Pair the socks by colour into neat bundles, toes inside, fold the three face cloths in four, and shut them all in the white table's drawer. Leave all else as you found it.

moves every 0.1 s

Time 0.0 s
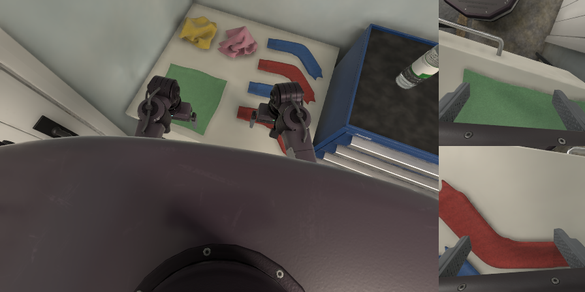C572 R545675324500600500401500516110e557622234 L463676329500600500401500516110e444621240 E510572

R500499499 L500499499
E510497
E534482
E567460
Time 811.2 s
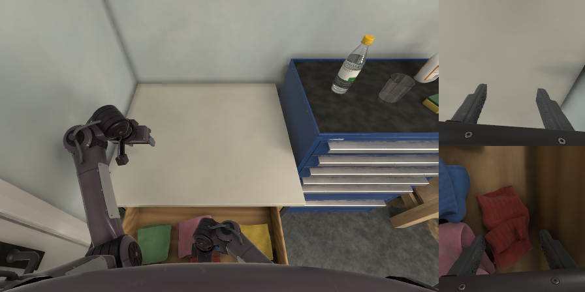C555 R487718270493595469501469405071e550626234 L433649357500593537400500499066e447622261 E500554

R500487503
R501486503
R501485503
R501483504
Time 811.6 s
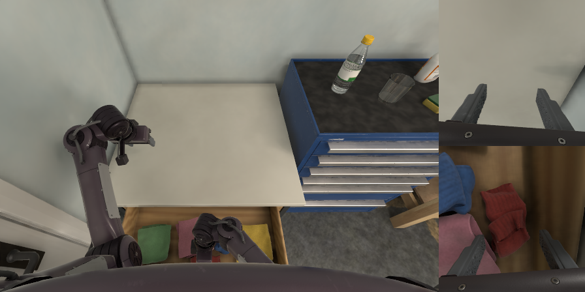C555 R487711272493595469501469405071e549626232 L433649357500593537400500499066e447622261 E500554

R501482505
R501481505
R501481505
R501488503
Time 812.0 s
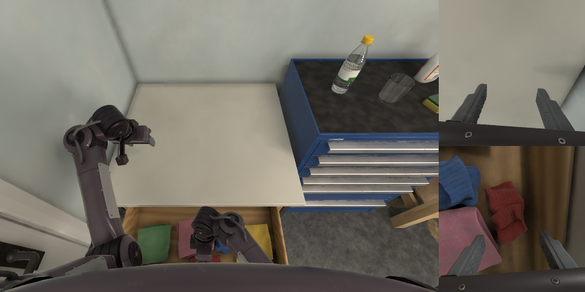C555 R487703275493595469501469405071e546625229 L433649357500593537400500499066e447622261 E500554

hold
hold
R507493501506504499496
R513487503511507497492
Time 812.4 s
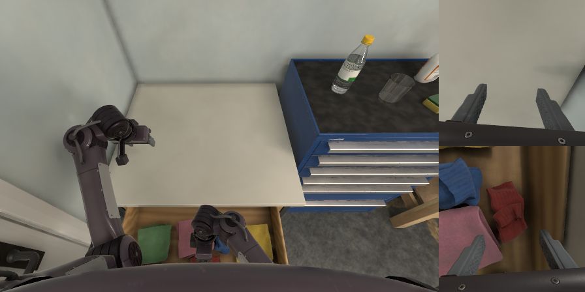C555 R489701275493596473499473404071e549625227 L433649357500593537400500499066e447622261 E500554

R514485502512507497500
R513484502513507497488
R511483503513507497500
R509484503512507497496
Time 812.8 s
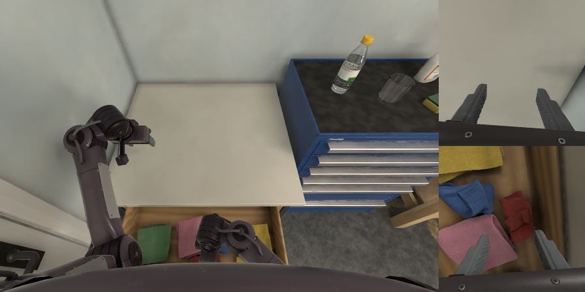C555 R494694277496600493487492401059e564626227 L433648357500593537400500499066e447622261 E500554

R506484503512508497500
R504483502513507497492
R502481495513504498500
R500479486513501500492
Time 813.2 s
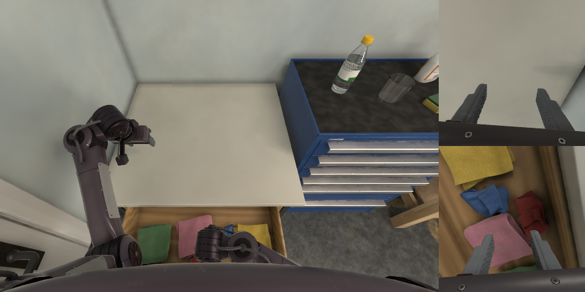C555 R495686277500599513478512403047e579623239 L433649357500593537400500499066e447622261 E500554

R500481476514500500500
R500485469513500500497
R500493466508498499500
R496498464503496499497
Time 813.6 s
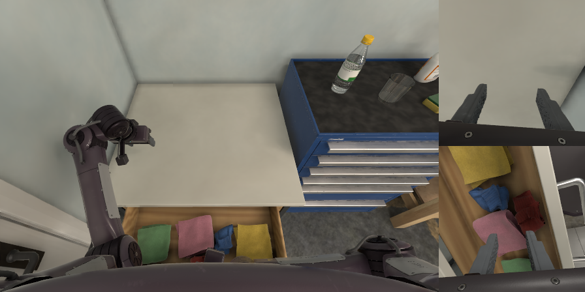C555 R496680265500595531478530407036e584617262 L433649357500593537400500499066e447622261 E500554

R491501462501495499500
R488503461500494498497e478508499
R487504463499494498500
R487505467499495498500
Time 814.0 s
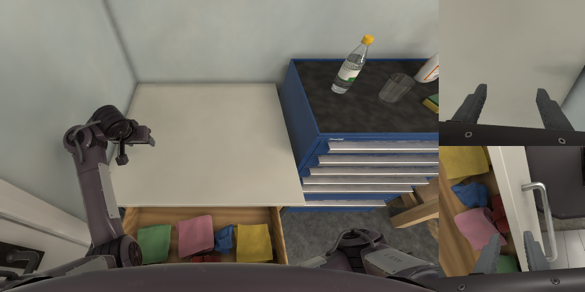C555 R491681249499595531486531406030e575619264 L433648357500593537400500499066e447622261 E500554

R490505474500495498500
R492506482500495498500
R494510488500496499500
R496514491500497499497
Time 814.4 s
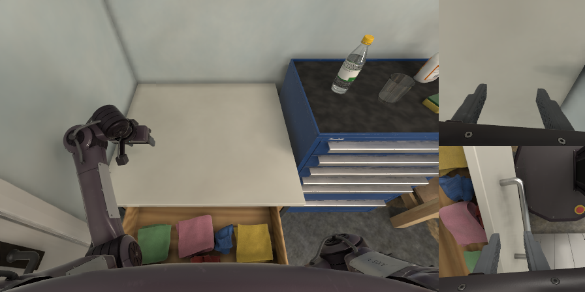C555 R487684241500595532494531405030e567621263 L433648357500593537400500499066e447622261 E500554

R497518494500497499500
R497521495499497500500
R498524496499497500500
R499524497500497499500
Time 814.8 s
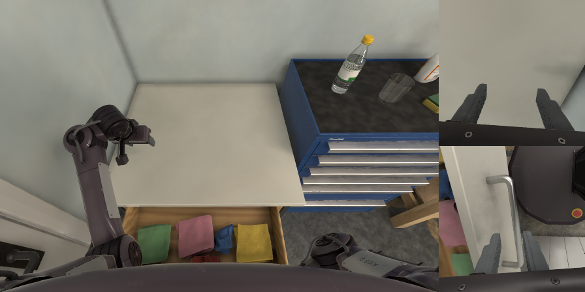C555 R486694239500595531498531405027e563622263 L433648357500593537400500499066e447622261 E500554

R500515498
hold
R501500500
hold
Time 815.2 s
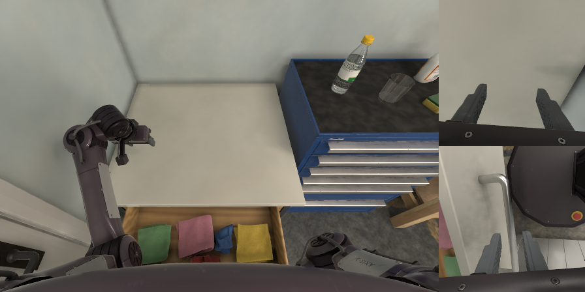C555 R485698239500595531500531405027e561622263 L433648357500593537400500499066e447622261 E500554

hold
hold
R500505500
R500509502
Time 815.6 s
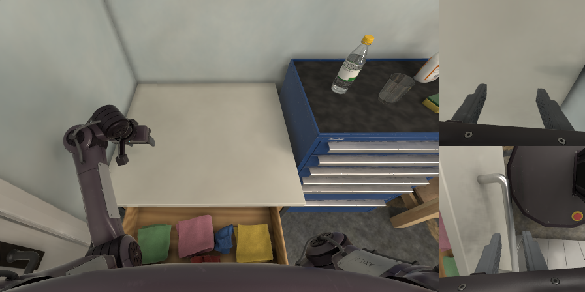C555 R485699239500595531500531405027e561622263 L433648357500593537400500499066e447622261 E500554

R501510503
R501510503
R500510502
R500510503
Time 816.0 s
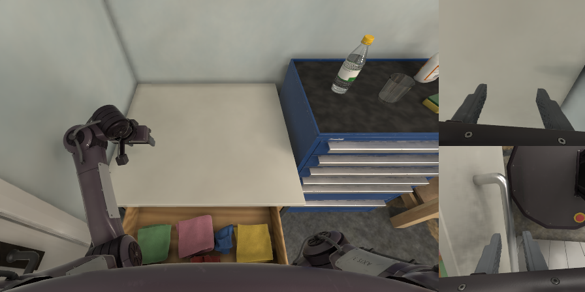C555 R485704241500595531500531405027e560621264 L433648357500593537400500499066e447622261 E500554

R500510503
R501510503
R501506501
hold
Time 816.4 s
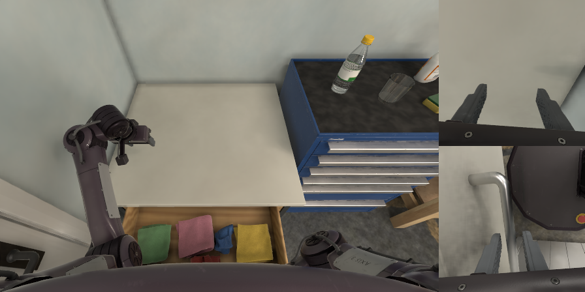C555 R485707242500595531500531405027e559621264 L433648357500593537400500499066e447622261 E500554

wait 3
R501499499500500500481
hold
R501500499
hold
hold
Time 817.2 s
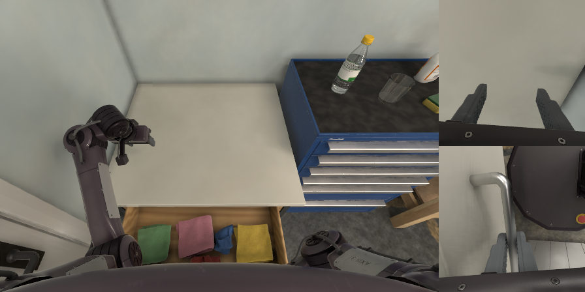C555 R485707242500595531500531405012e559621264 L433648357500593537400500499066e447622261 E500554

hold
hold
R500500499500501501496
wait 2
R500500502
R500500506501501501500
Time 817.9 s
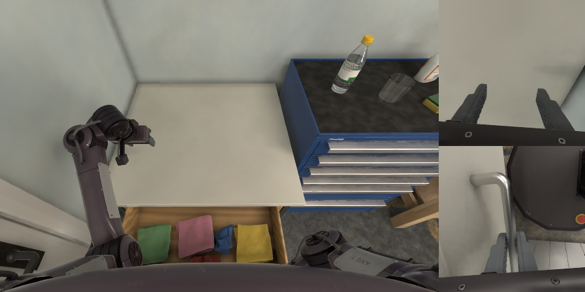C555 R485707242500595531501531405012e559621264 L433648357500593537400500499066e447622261 E500554

R500500510
R501500513502501500500
R501500515503501500500
R501500518503501500500
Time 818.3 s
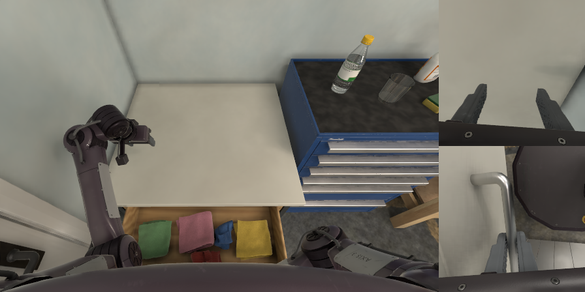C555 R485707247499594534501534406012e559621266 L433648357500593537400500499066e447622261 E500554

R501500520503502500500
R501500522503502500500
R501499524504501500500
R501499526504501500500
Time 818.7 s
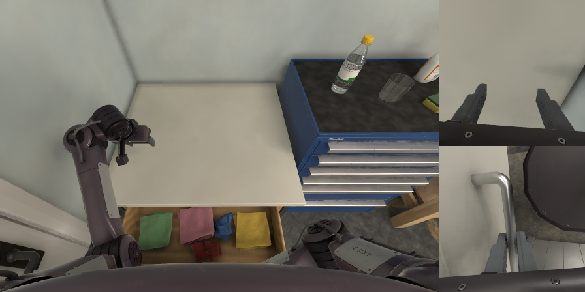C555 R485707256499593537501537407012e560619269 L433648357500593537400500499066e447622261 E500554

R501500526503502500500
R501500526503502500500
R502500525503501500500
R502499526504501500500
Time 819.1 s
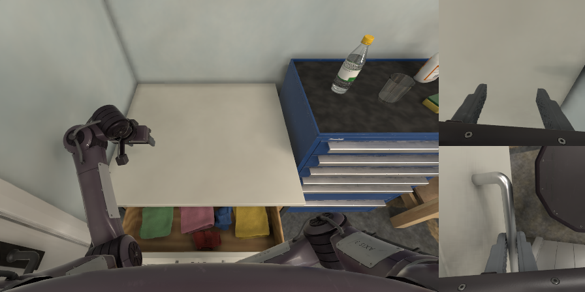C555 R485707266499592540501540408012e561617272 L433648357500593537400500499066e447622261 E500554

R502499526504502500500
R502499525504502500500
R502499525505502500500
R502499525505502500500
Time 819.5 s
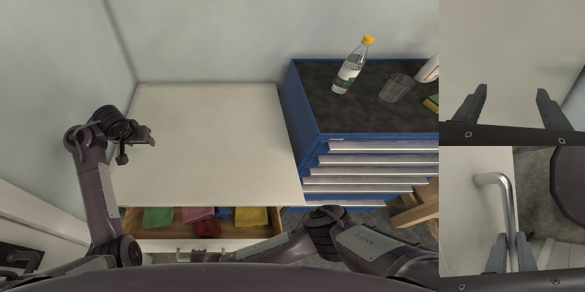C555 R485707276499589545501545411012e561615276 L433648357500593537400500499066e447622261 E500554

R502499524505501500500
R502499525506501500500
R502499525505502500500
R503499524505502500500
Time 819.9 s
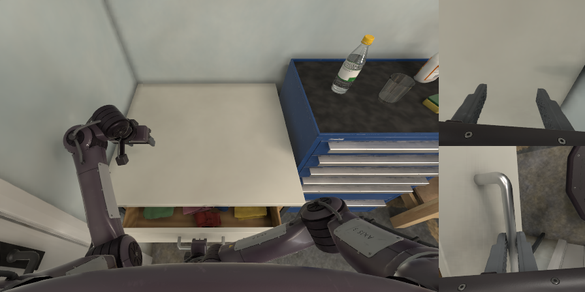C555 R485707286499586550501550414012e559613279 L433648357500593537400500499066e447622261 E500554

R503499522505501500500
R503499521505501500500
R503499520505502500500
R503499519505502500500
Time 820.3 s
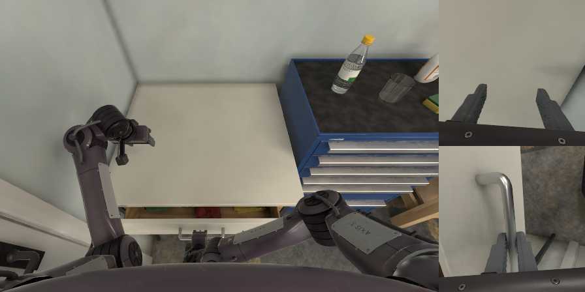C555 R485707293499583556501556417012e558611282 L433648357500593537400500499066e447622261 E500554

R503499519505502500500e494495507
R503499518504502500500e494495506
R503499517504502500500
R503499516504501500500
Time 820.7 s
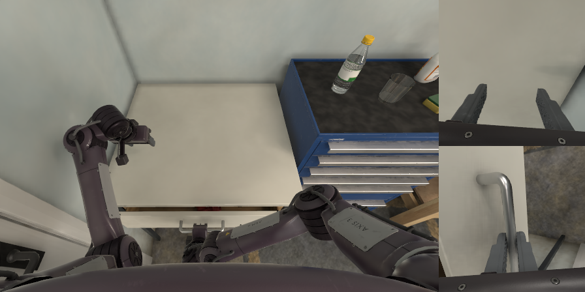C555 R485707300499580560501560420012e556609285 L433649357500593537400500499066e447622261 E500554

R503499515505501500500
R503499514505502500500
R503499510
hold
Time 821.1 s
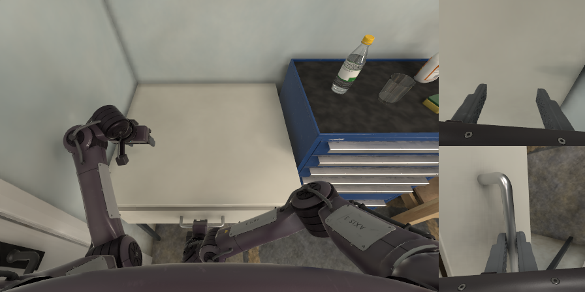C555 R485707304499577563501563423012e554608286 L433649357500593537400500499066e447622261 E500554

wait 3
R503499504
R503499505
R503499506502501500500
R503499506
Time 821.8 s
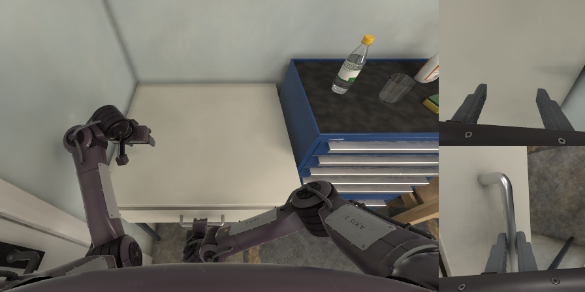C555 R485707305499577564501564423012e554608286 L433648357500593537400500499066e447622261 E500554

R503499506
R503499505
R503499506502502501500
R503499506
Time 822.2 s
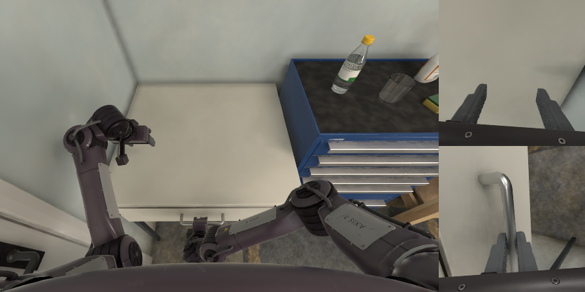C555 R485707306499576564501564424012e553607286 L433649357500593537400500499066e447622261 E500554

R503499506
R503499506
R503499506502501500500
R503499506
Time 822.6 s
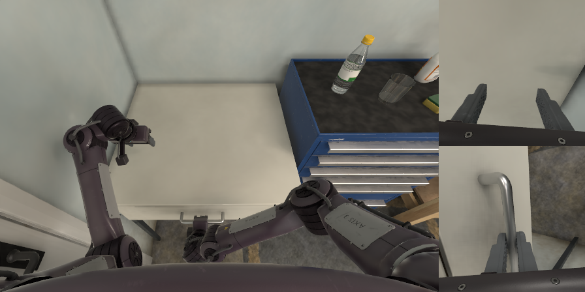C555 R485707308499576565501565424012e553607287 L433649357500593537400500499066e447622261 E500554

R503499506
R503499506501502500500
R503499506502502500500
R503499506
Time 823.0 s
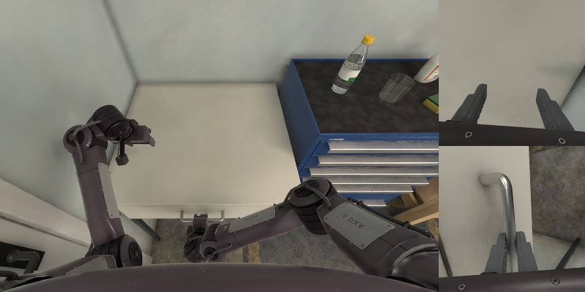C555 R485707309499575566501566425012e553607287 L433649357500593537400500499066e447622261 E500554

R503499506
R503499506
hold
hold
R503499505501502501510
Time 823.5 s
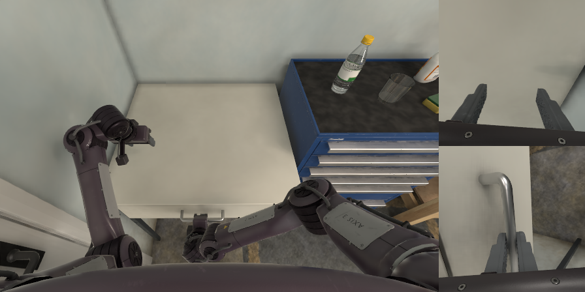C555 R485707310499575566501566425012e553607287 L433648357500593537400500499066e447622261 E500554

R503499504501502501508
R503499503
R503499501502501500514
R502500498
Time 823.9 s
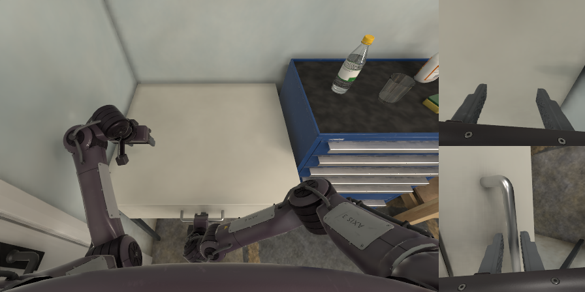C555 R485707310500574567500567426020e552607287 L433649357500593537400500499066e447622261 E500554

R501499497
R501499497
hold
hold
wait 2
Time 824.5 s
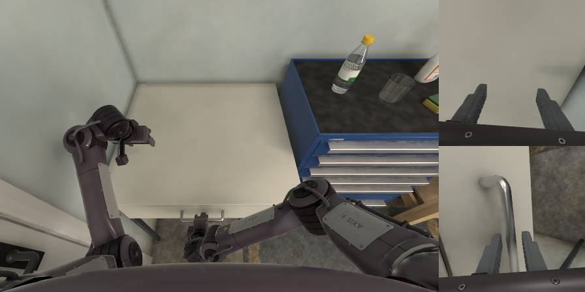C555 R486707309500574567500567426026e552607286 L433649357500593537400500499066e447622261 E500554

R501495495
R501490491
R500487489
R500486488500500500507 L501499499501500500504
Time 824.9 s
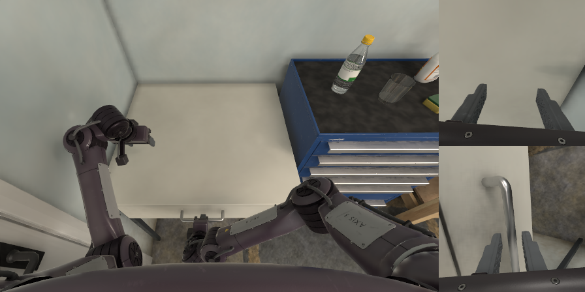C555 R486703306500574567500567426026e554606287 L433649357500593537400500499066e447622261 E500554

R500485486499500500500
R501484486499500500526 L501498499500500500514
R501483485498500500500 L501498499
R501482483497500500527 L501499499500500501524
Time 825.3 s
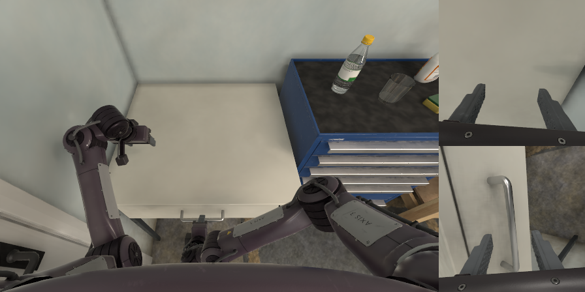C555 R486696300500575566500566425052e558606288 L433648357500593537400500499077e447622261 E500554

R501480482497500500500
R501478481498500500525 L501498498500500500510
R500476480498501500500
R500474480497501500525 L501499499500501500510
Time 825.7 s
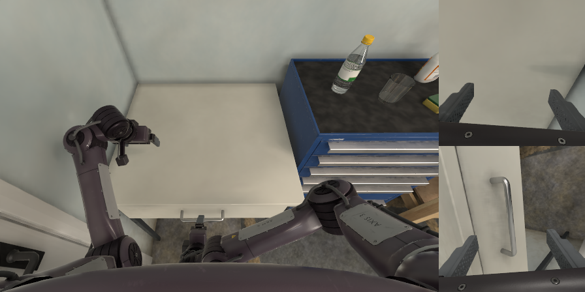C555 R486687292500578562500562422091e563608286 L433648357500593537400500499099e447622260 E500554

R501473478497500500500
R501474480497500500500
R500483487
hold
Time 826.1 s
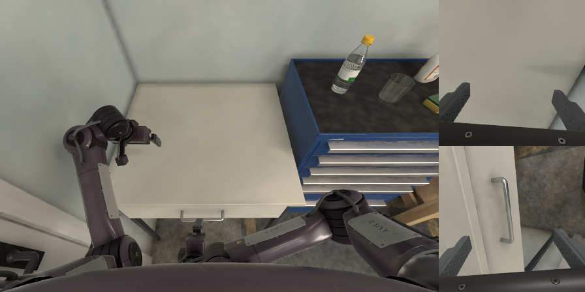C555 R485676284500581559500559419110e567610282 L433648357500593537400500500109e447622261 E500554

hold
hold
R501500499
hold
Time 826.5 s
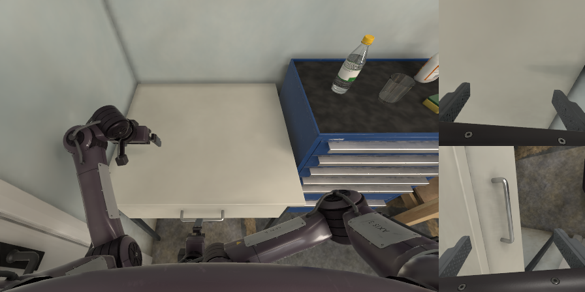C555 R486677284500581559500559419110e567610282 L433649357500593537400500500109e447622261 E500554

hold
hold
hold
hold
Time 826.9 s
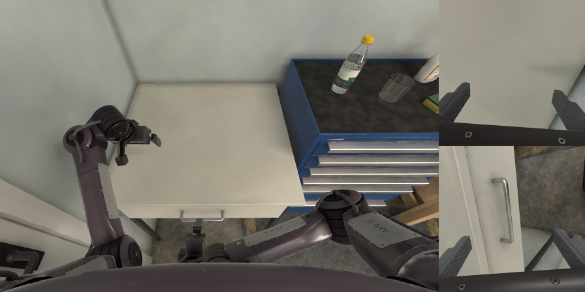C555 R486677284500581559500559419110e567610282 L433649357500593537400500500109e447622261 E500554

hold
hold
hold
hold
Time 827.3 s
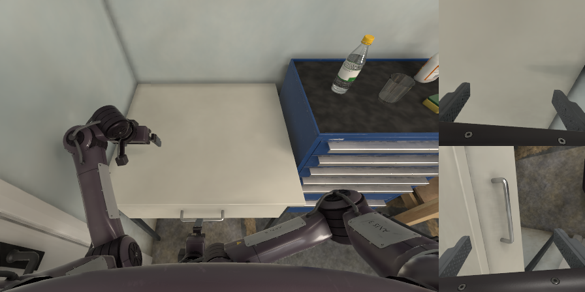C555 R486677284500581559500559419110e567610282 L433649357500593537400500500109e447622261 E500554

done
